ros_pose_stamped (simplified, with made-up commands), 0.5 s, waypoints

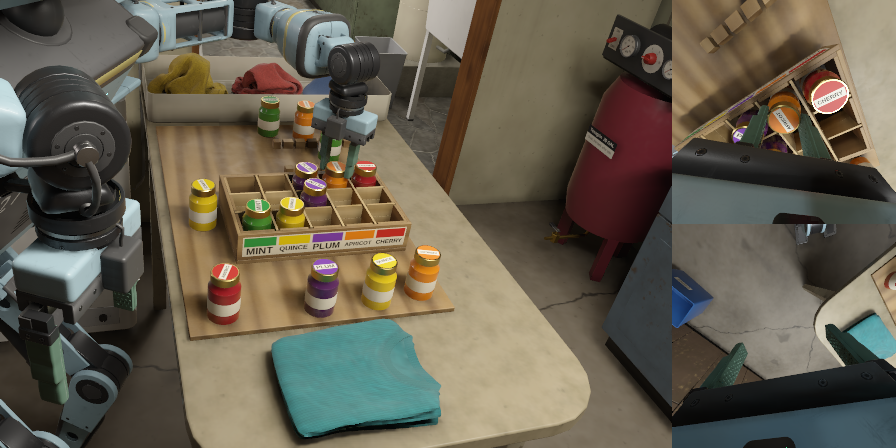R 379 -324 1040, 0 0 -100, 0 100 0, 110. L 474 385 873, -1 -1 -100, 96 -26 0, 42. Base. Camera 624 -697 1470, -10 83 -55, 97 21 13
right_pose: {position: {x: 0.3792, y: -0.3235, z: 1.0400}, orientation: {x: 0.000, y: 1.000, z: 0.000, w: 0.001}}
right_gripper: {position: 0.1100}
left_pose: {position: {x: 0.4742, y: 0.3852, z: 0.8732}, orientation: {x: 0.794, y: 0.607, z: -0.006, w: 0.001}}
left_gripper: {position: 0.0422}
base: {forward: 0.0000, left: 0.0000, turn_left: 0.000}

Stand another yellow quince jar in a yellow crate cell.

right_pose: {position: {x: 0.3790, y: -0.3237, z: 1.0397}, orientation: {x: 0.000, y: 1.000, z: 0.000, w: 0.000}}
left_pose: {position: {x: 0.4740, y: 0.3844, z: 0.8718}, orientation: {x: 0.797, y: 0.604, z: -0.001, w: 0.000}}
left_gripper: {position: 0.0572}
base: {forward: 0.0003, left: -0.0004, turn_left: -0.001}
